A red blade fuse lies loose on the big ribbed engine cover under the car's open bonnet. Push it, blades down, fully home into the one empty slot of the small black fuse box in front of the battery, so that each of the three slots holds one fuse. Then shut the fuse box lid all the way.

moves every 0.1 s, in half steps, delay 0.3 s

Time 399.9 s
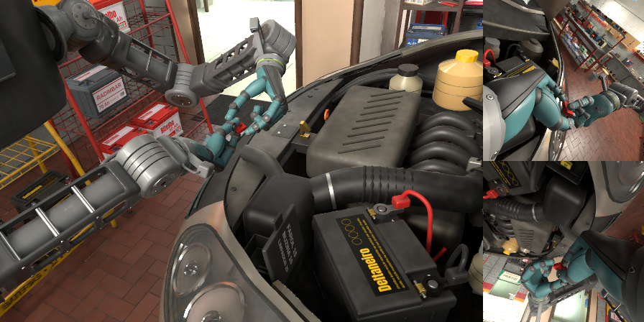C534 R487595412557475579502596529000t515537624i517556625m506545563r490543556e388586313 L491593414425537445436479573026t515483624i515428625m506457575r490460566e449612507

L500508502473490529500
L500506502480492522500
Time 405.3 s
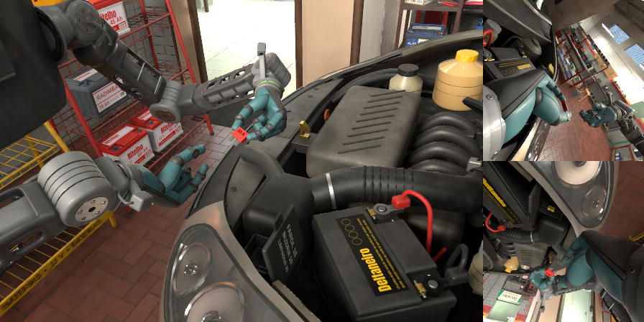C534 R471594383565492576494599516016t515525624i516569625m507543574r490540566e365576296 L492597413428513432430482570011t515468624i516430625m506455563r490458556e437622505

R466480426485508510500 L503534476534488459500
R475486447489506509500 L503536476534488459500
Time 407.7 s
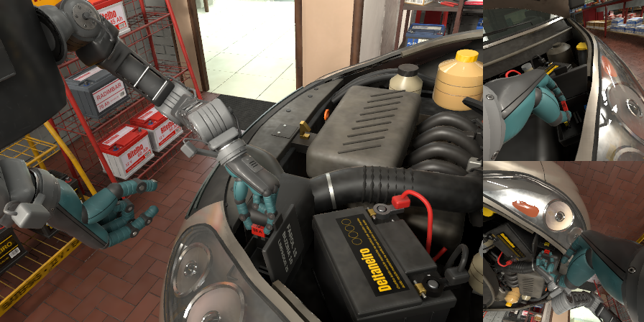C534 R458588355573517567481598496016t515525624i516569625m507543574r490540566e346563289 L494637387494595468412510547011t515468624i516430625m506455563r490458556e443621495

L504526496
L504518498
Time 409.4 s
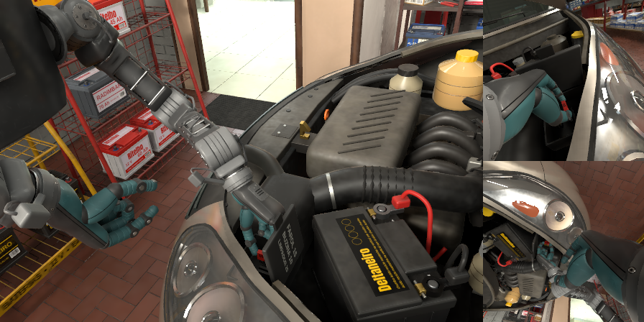C534 R458588355573517567481598496016t515525624i516569625m507543574r490540566e346563289 L496649383494595470413510548011t517468624i516430625m506455563r490457556e441623492

L500506496
L500508498
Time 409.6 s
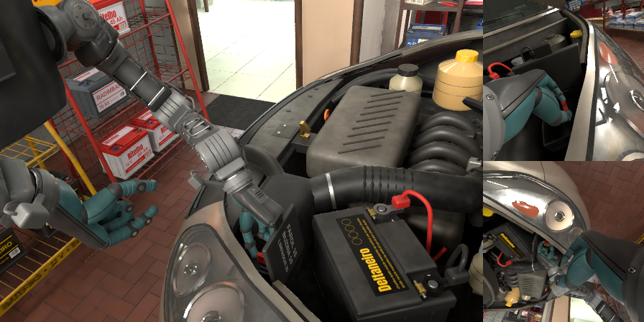C534 R458588355573517567481598496016t515525624i516569625m506543574r490540566e346563289 L496650382494595470413510548011t517468624i516430625m506455563r490457556e441624491

L498510500
L498510500
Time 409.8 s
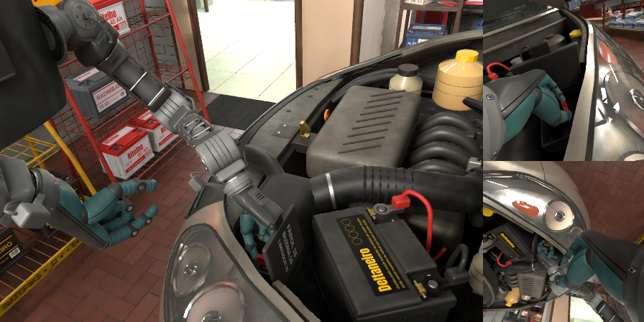C534 R458588355573517567481598496016t515525624i516569625m507543574r490540566e346563289 L496651381494595470413510549011t516468624i515430625m506455563r490457556e441624491

L500510500
L500508502
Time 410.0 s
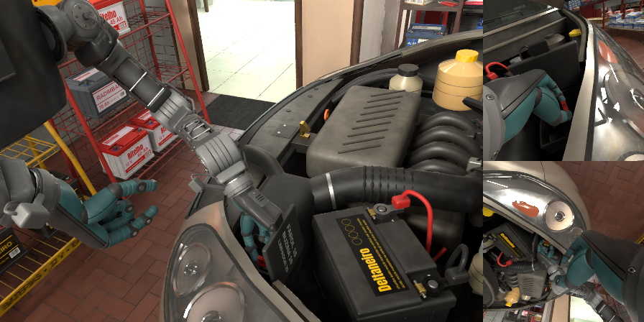C534 R458588355573517567481598496016t515525624i516569625m507543574r490540566e346563289 L496652381494595470413510549011t516468624i515430625m506455563r490457556e441624491

L500508502502500500500
L500508502
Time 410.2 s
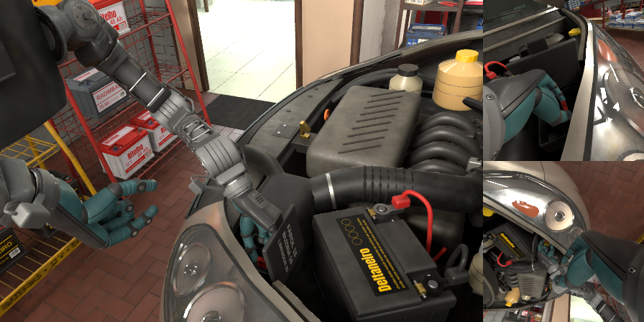C534 R458588355573517567481598496016t515525624i516569625m507543574r490540566e346563289 L496652381494595470413510549011t516468624i515430625m506455563r490457556e441624491

hold
hold
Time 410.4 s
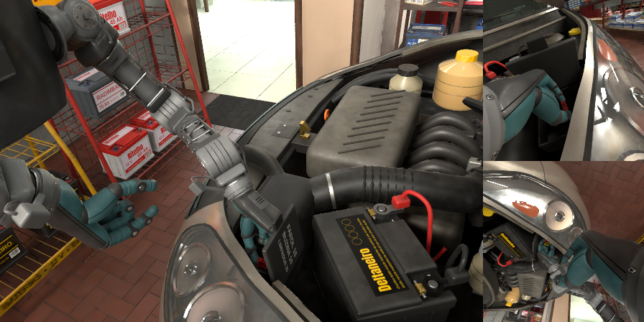C534 R458587355573517567481598496016t515525624i516569625m506543574r490540566e346563289 L496653381494595470413510549011t516468624i515430625m506455563r490457556e440624491

L498508502
hold
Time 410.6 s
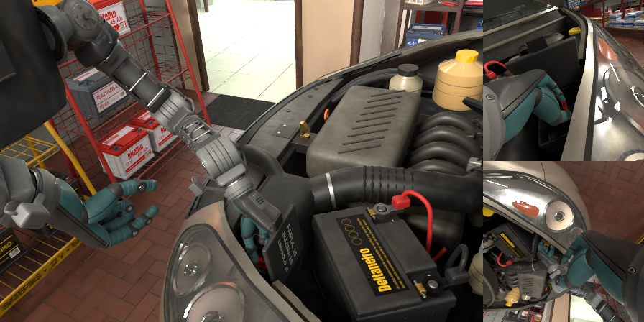C534 R458588355573517567481598496016t515525624i516569625m507543574r490540566e346563289 L496653381494595470413510549011t516468624i515430625m506455563r490457556e440624491

L498512502
L498514502
L498514502
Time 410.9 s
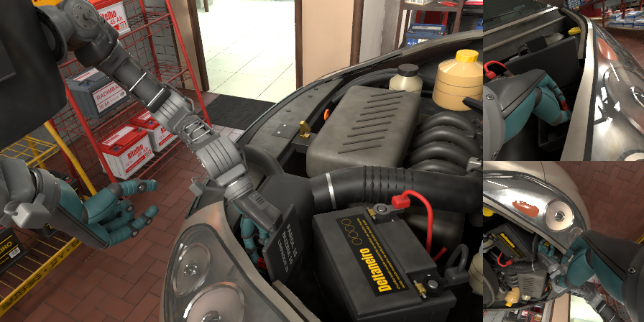C534 R458588355573517567481598496016t515525624i516569625m507543574r490540566e346563289 L496653381494595470413510549011t516468624i515430625m506455563r490457556e440624491

L498516502
L498518502
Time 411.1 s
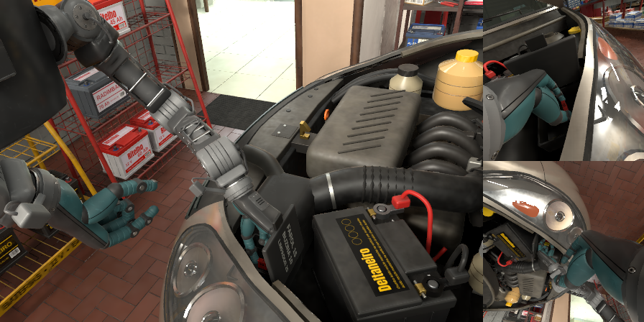C534 R458588355573517567481598496016t515525624i516569625m507543574r490540566e346563289 L496654381494595470413510549011t516468624i515430625m506455563r490457556e440624491

L498520504t500484494
L498522504
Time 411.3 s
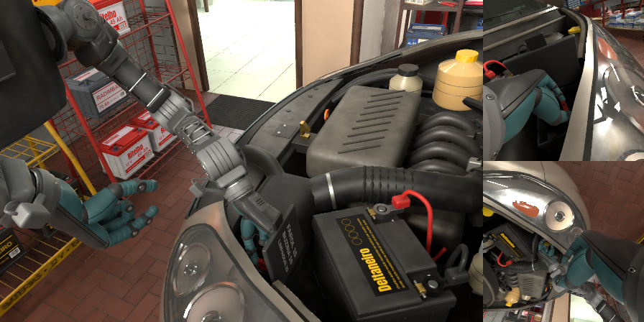C534 R458587355573517567481598496016t515525624i516569625m507543574r490540566e346563289 L496654381494595470413510549011t516468624i515430625m506455563r490457556e440624491

L498522504502500500500
hold
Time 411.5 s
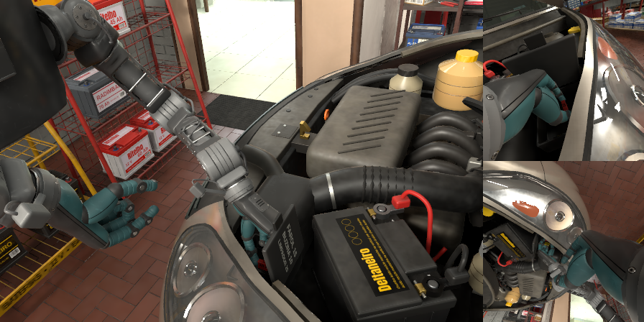C534 R458587355573517567481598496016t515525624i516569625m506543574r490540566e346563289 L496654381494595469413511549011t516468624i515430625m506455563r490457556e440624491

hold
L496514504
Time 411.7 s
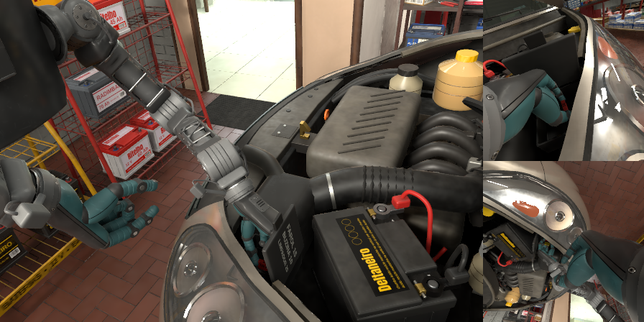C534 R458587355573517567481598496016t515525624i516569625m506543574r490540566e346563289 L496655381494595469413511549011t516468623i515430625m506455563r490457556e440624491

hold
hold
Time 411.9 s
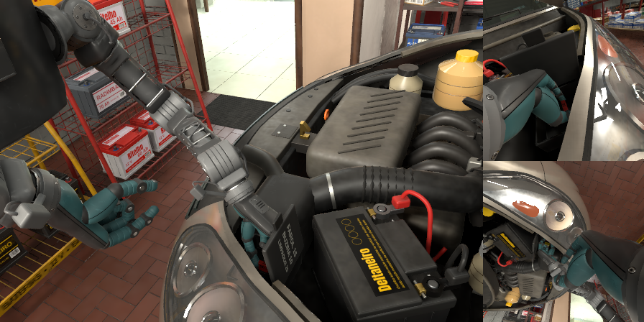C534 R458588355573517567481598496016t515525624i516569625m507543574r490540566e346563289 L496656381495595470414511549011t516468623i515430625m506455563r490457556e440625491

L498506502t500492498i501509498
L500502500t500501500i500501500
L500502498t500502500i500498500
Lt500503500i500496500
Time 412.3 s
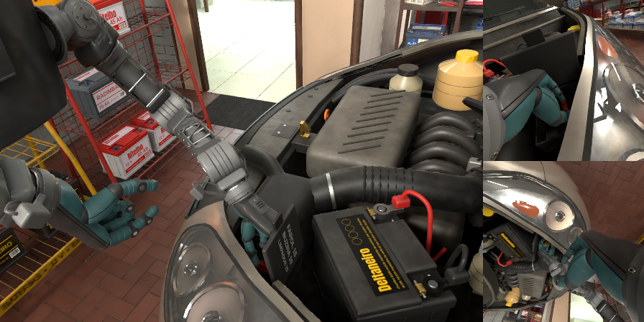C534 R458587355573517567481598496016t515525624i516569625m506543574r490540566e346563289 L496656381495595469414511549011t516468623i515430625m506455563r490457556e439625491

L498508502t500502500i500497500
L498508504i500499500
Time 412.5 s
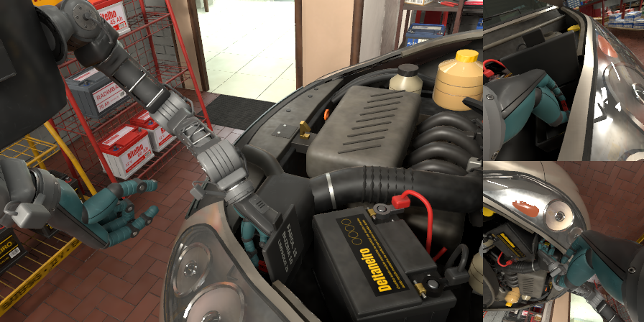C534 R458588355573517567481598496016t515525624i516569625m507543574r490540566e346563289 L496655381494595470413510549012t516469624i515429625m506455563r490457556e440625490

L498500504t500505500i500502500m500501504r500501503
L500488502t500506500i500502500m500501505r500502504
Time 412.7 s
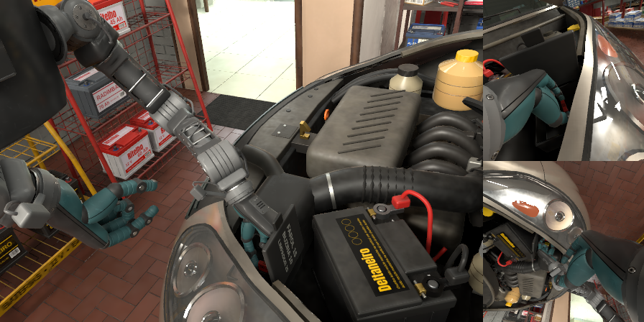C534 R458588355573517567481598496016t515525624i516569625m507543574r490540566e346563289 L496656381494595470413510549015t516471624i515428625m506455563r490457556e440625490

L502480500r500502504
L502472498t499501501i500501500m500500508r500502508
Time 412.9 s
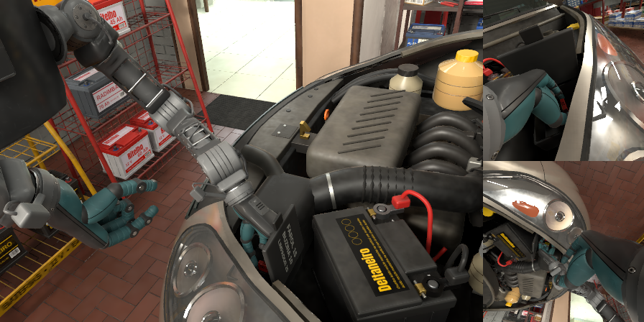C534 R458587355573517567481598496016t515525624i516569625m507543574r490540566e346563289 L496657381494595470413510549016t516472624i515426625m506455563r490457556e439625490

L500468502t500494500i501505500m500500506r500501506
L501468506498500500500t500487498i501511498m500500502r500500501
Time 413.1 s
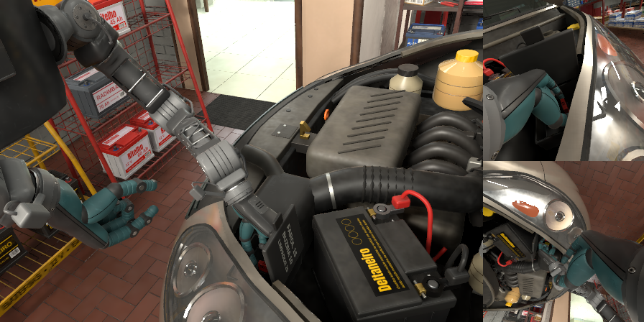C534 R458587355573517567481598496016t515525624i516569625m506543574r490540566e346563289 L496656381494595470413510549019t516475624i515426625m506456566r490458558e440625491

L501468512t501483496i502516496m500500497r500500497
L500468516498500502500t499506501i499497501m500500502r500500501
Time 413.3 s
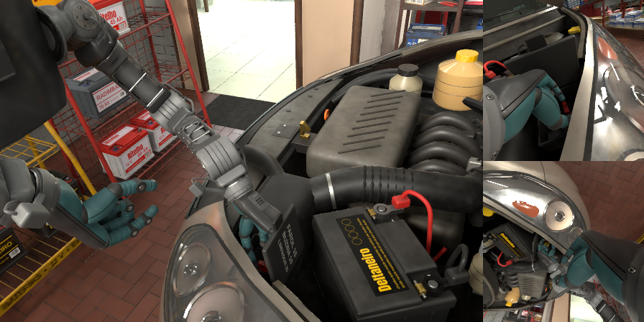C534 R458587355573517567481598496016t515525624i516569625m507543574r490540566e346563289 L496653381494595470413510549021t516477624i515427625m506457569r490459561e440624490

L501474514498500502500m500500502
L499484510498500500500
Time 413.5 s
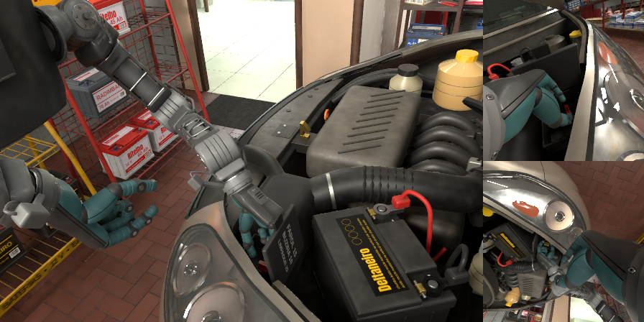C534 R458587355573517567481598496016t515525624i516569625m507543574r490540566e346563289 L496649382494595470413510549013t516472624i516432625m506457573r490460565e441624491

Lm500500501
hold
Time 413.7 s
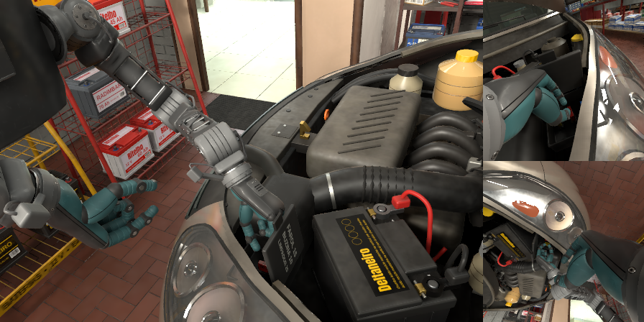C534 R458587355573517567481598496016t515525624i516569625m507543574r490540566e346563289 L496645384494595469413511549002t516465622i517439623m507457571r490460563e442623493

L500500500
hold
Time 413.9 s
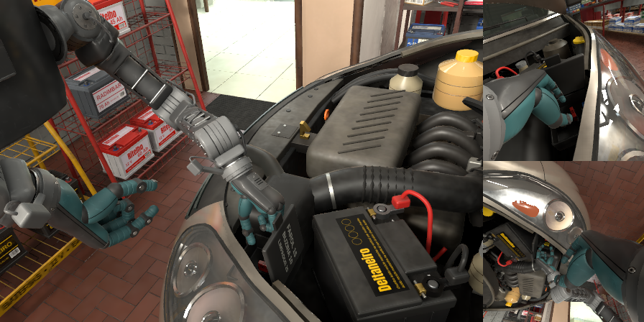C534 R458587355573517567481598496016t515525624i516569625m507543574r490540566e346563289 L496643385494595468413511549018t515476624i515429626m507457573r490460565e442623494

L500498500t501493500i500507500e506496505
L500488504
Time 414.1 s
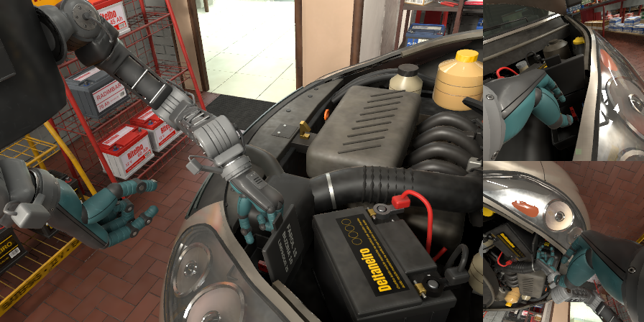C534 R458588355573517567481598496016t515525624i516569625m507543574r490540566e346563289 L496643385494595468413511549020t514478625i515429626m507457574r490460566e442623494

R500500500 L501474508i500507500
L501450510t500495500i500505500
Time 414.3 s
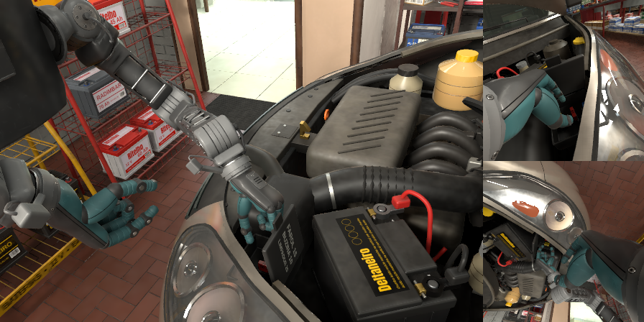C534 R458588355573517567481598496016t515525624i516569625m506543574r490540566e346563289 L496643385494595468413511549020t514478625i515429626m507457574r490460566e442623494

L503428512t500495498i501507498
L513414511t499497500i500502500
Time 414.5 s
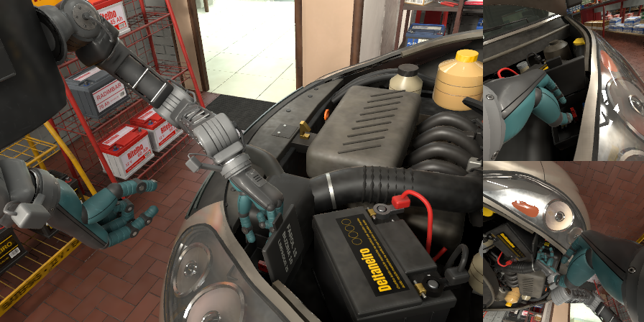C534 R458588355573517567481598496016t515525624i516569625m506543574r490540566e346563289 L496641386494595468413511549011t515472625i515434626m507457574r490460566e443622495

L523412507
L543424493
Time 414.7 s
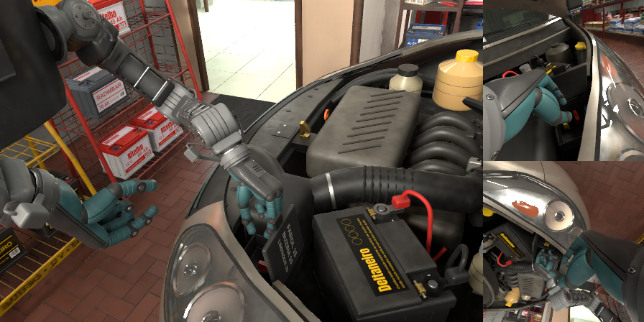C534 R458588355573517567481598496016t515525624i516569625m506543574r490540566e346563289 L496635387494595468413511549008t515470625i515437626m507457574r490460566e444621495

L559444478
L572472465
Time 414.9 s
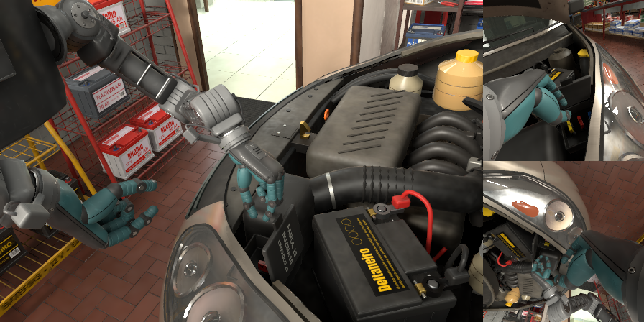C534 R458588355573517567481598496016t515525624i516569625m506543574r490540566e346563289 L498626388494595468413511548004t515467624i516439625m507457574r490460566e447619495

L577496460
L564522465
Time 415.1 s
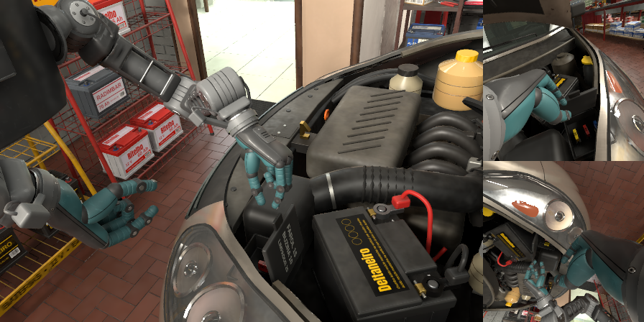C534 R458588355573517567481598496016t515525624i516569625m506543574r490540566e346563289 L503618387494595468413511549005t515468625i515438626m507457574r490460566e451616492

L545538475
L513546491
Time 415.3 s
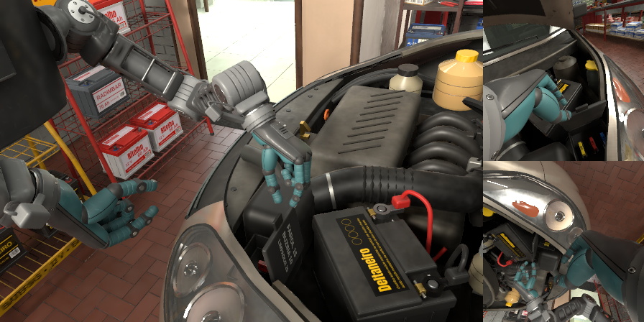C534 R458588355573517567481598496016t515525624i516569625m506543574r490540566e346563289 L511616383494595468413511549005t515468625i515438626m507457574r490460566e455613486

L485542506
L462532520
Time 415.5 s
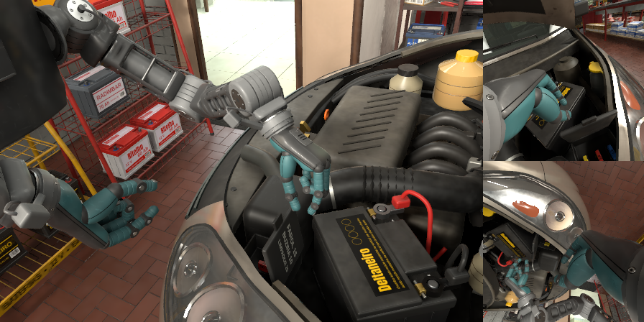C534 R458587355573517567481598496016t515525624i516569625m506543574r490540566e346563289 L518619379493595468413510549005t515467625i515438626m507457574r490460566e458611481

L447518527
L442516530
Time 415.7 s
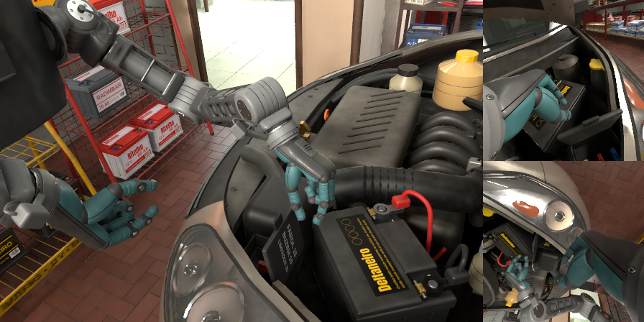C534 R458587355573517567481598496016t515525624i516569625m507543574r490540566e346563289 L518623378494595468413511549005t515467625i515438626m507457574r490460566e457611480

L443524526t500501500e473518545
L450534519
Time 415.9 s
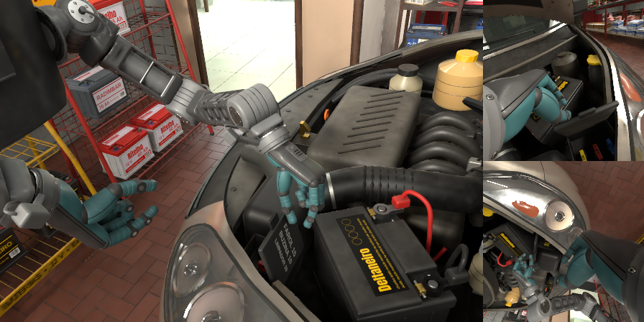C534 R458588355573517567481598496016t515525624i516569625m507543574r490540566e346563289 L513626381494595468413511549005t515467625i515438626m507457574r490460566e454614483

L457542511
L465546504t501501500
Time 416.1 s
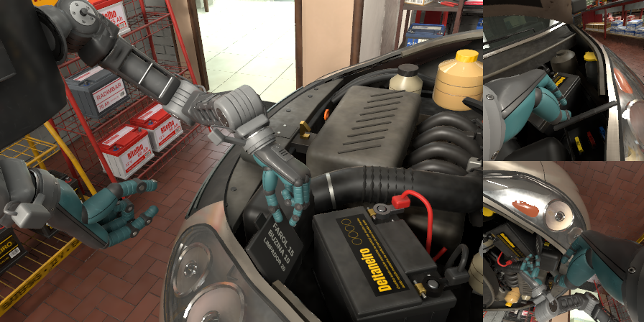C534 R458588355573517567481598496016t515525624i516569625m507543574r490540566e346563289 L507628384494595468413511548005t515467625i515438626m507457574r490460566e451616488

L474546501
L482540498
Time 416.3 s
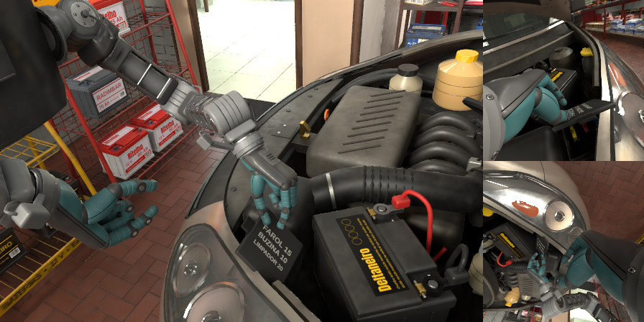C534 R458588355573517567481598496016t515525624i516569625m507543574r490540566e346563289 L502632386494595468413511548005t515468624i515438626m507457574r490460566e448618492

L488534497
L492528495
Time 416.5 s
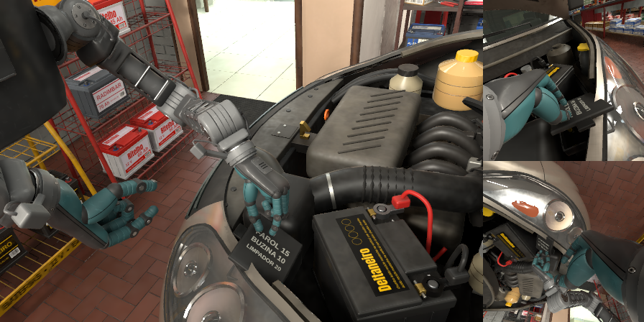C534 R458588355573517567481598496016t515525624i516569625m507543574r490540566e346563289 L498637386494595468413511549005t515468624i515438626m507457574r490460566e445620494

L494522497
L496516500
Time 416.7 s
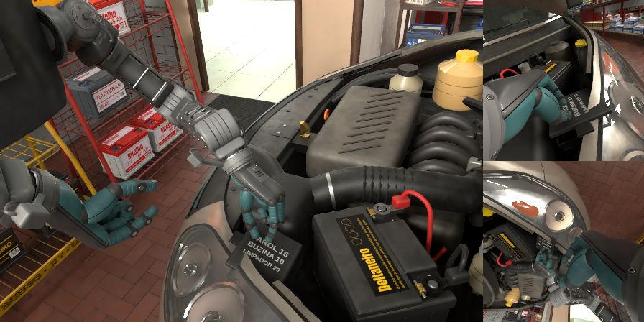C534 R458588355573517567481598496016t515525624i516569625m507543574r490540566e346563289 L497641386494595468413511549006t515468624i515438626m507457574r490460566e443622495

L498514500
L498512500
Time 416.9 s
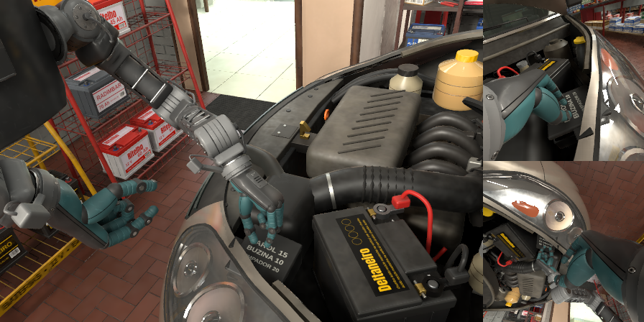C534 R458588355573517567481598496016t515525624i516569625m507543574r490540566e346563289 L496644386494595468413511549006t515468624i515438626m507457574r490460566e442622495

L498510500t499500500
L500506500
